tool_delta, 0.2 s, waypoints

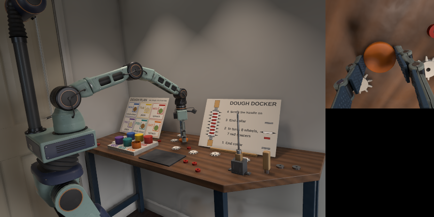R 96 433 1385, 1 100 0, 3 0 -100, 56. Base. Camera 472, -1 17 99, 100 8 0

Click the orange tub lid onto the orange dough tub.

R454510428500499499492 B500500500
